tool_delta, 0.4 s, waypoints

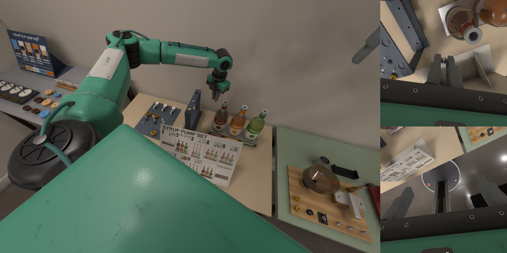R 350 122 206, 0 100 0, 82 0 -58, 110. L 135 511 553, 1 100 -1, 66 -1 -75, 10. Base. Head 35 54. Camera 833, 0 82 58, 100 0 0

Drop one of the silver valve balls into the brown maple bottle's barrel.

R500502501500500500500 L550544477499501499490 B500500500
